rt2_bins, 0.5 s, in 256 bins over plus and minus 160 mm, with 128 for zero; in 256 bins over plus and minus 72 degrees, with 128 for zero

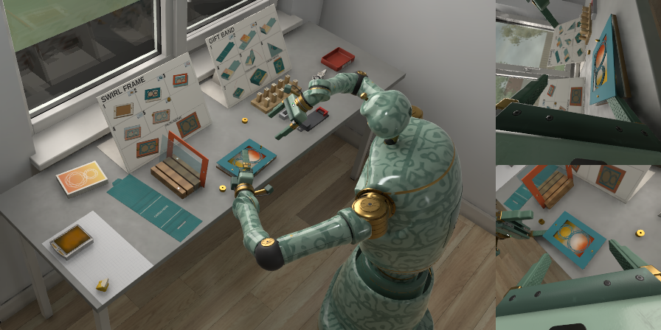R 577 -110 157, 55 39 -74, 57 -82 0, 110. L 622 63 77, 46 -88 -7, 3 10 -99, 110. Base. Camera 135 1413 1542, 23 -66 -71, -91 -41 9

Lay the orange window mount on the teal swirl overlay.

0 128 128 128 128 128 128 0 130 139 130 127 128 128 0 128 128 128
